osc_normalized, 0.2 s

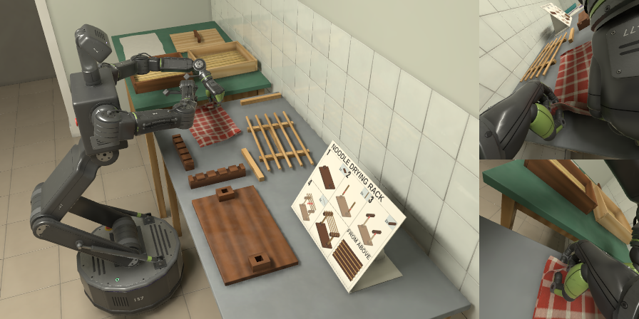R 425 260 -6, 0 -3 -100, 20 98 -3, 8, tips 17 31 104, 18 64 105, 7 44 66, -10 40 59, -21 40 53. L 565 242 14, 0 -21 -98, -42 89 -19, 0, tips 18 -39 106, 19 -54 108, 7 -45 63, -10 -43 56, -22 -42 51. Base. Camera 61 -1750 1166, 24 77 -59, 95 -32 -3

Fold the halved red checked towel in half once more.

[-0.003, -0.016, -0.001, 0.000, 0.000, 0.000, 0.96, -0.004, 0.020, -0.002, -0.003, -0.011, -0.001, 0.000, 0.000, -0.013, 0.001, 0.005, -0.009, -0.002, 0.005, -0.007, 0.000, 0.000, 0.000, 0.000, 0.000, 0.000, 1.00, 0.000, 0.000, 0.000, 0.000, 0.000, 0.000, 0.000, 0.000, 0.000, 0.000, 0.000, 0.000, 0.000, 0.000, 0.000, 0.000, 0.000, 0.000]
